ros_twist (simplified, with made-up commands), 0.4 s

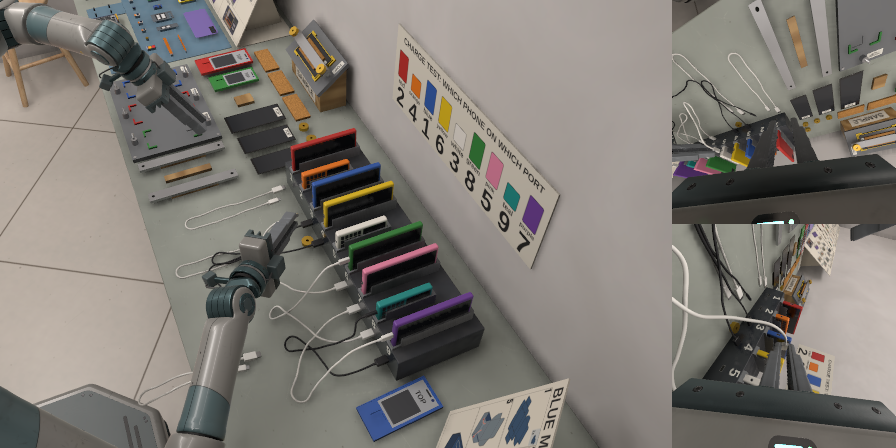R 687 29 143, 69 71 -16, 0 22 97, 11. L 587 328 211, 51 -14 -85, 26 97 0, 26. Base. Camera 435 -801 1122, 26 60 -75, 92 -40 0

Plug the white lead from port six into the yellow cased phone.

right_twist: {linear: {x: 0.071, y: 0.002, z: -0.056}, angular: {x: 0.37, y: -0.01, z: -0.16}}
right_gripper: {position: 0.000}
left_twist: {linear: {x: 0.000, y: 0.001, z: 0.000}, angular: {x: 0.00, y: 0.00, z: 0.00}}
left_gripper: {position: 0.026}
cmd_vel: {linear: {x: 0.000, y: 0.000}, angular: {z: 0.000}}
